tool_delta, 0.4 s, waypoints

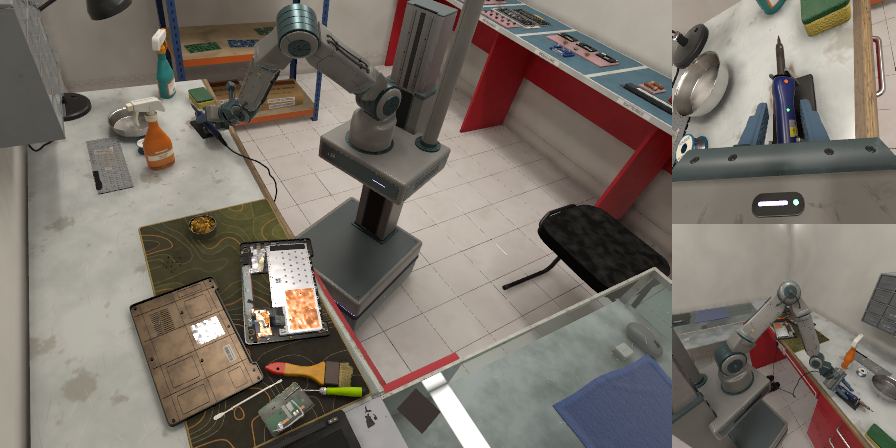R -350 818 1259, -69 56 46, 71 41 57, 38. Base. Camera 1615, 8 71 70, 99 -12 0

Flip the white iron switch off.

R534501447500499500500 B500500500
